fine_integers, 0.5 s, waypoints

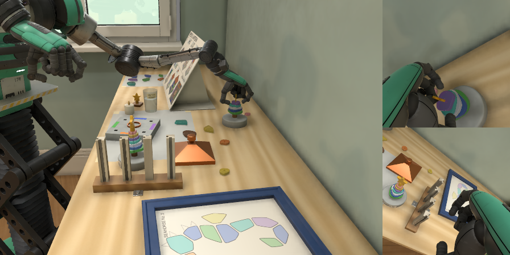R 367 -141 1072, -1 0 -100, 91 42 -1, 30, tips 16 16 107, 16 78 108, 6 44 74, -10 40 66, -22 39 59. L 604 437 873, 0 0 -100, -77 -63 0, 28, tips 16 -17 107, 16 -76 107, 6 -43 74, -10 -41 64, -21 -40 58. Base. Camera 915 -657 1268, -37 84 -40, 91 41 0
36732,-14104,107170,-16894,-26430,75,2973,1605,1612,10682,1644,7803,10800,637,4366,7394,-1020,4036,6577,-2170,3940,5931,60429,43671,87325,-28371,13411,67,2763,1595,-1689,10655,1629,-7585,10742,616,-4318,7383,-962,-4129,6357,-2147,-3976,5763,0,0,0

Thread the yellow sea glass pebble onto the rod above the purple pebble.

36779,-14097,107188,-16895,-26429,73,2975,1596,1531,10708,1621,7834,10798,638,4366,7340,-1027,4060,6552,-2144,3941,5945,60493,43552,90661,-28347,13515,205,2290,1619,-2233,10640,1631,-7216,10742,616,-4328,7494,-960,-4007,6541,-2127,-3945,5940,6,-12,7
